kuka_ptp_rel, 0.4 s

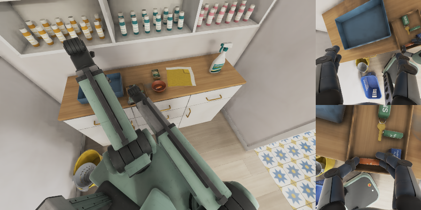R joints -64 85 167 -7 -59 94, 369 442 26, 28 34 -90, 88 -47 9, 40, tips 0 -29 145, 12 25 145, -12 32 147. L joints 64 117 8 0 -95 50, 256 596 269, 16 34 -93, 42 -87 -24, 126, tips 0 75 145, 12 -74 147, -12 -74 147. Torso joints 690. Camera 19 38 747, 46 28 -84, 52 -86 0

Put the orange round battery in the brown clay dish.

R: GRIP(23.1)
R: SET_thumb({thumb_x 0.0, thumb_y 1.5, thumb_z -0.1})
R: SET_index({index_x 0.0, index_y -2.0, index_z -0.1})
R: SET_middle({middle_x 0.0, middle_y -3.8, middle_z -1.1})
